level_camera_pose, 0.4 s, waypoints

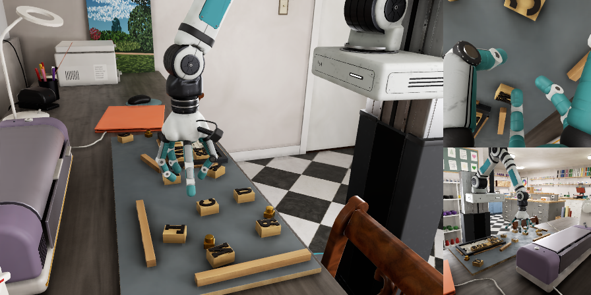R -76 359 736, 0 100 1, -99 0 15, 51, tips 0 -33 147, 113 -36 129, 20 28 147, -20 27 146, -113 -37 129. Base. Camera 436, 0 37 93, 100 -1 0
R481590434500600501401500515051t500500500i500500500m500500500r500500500l500500500 B500500500

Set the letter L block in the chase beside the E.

R480593409500600500403500526050i499501500r501500500
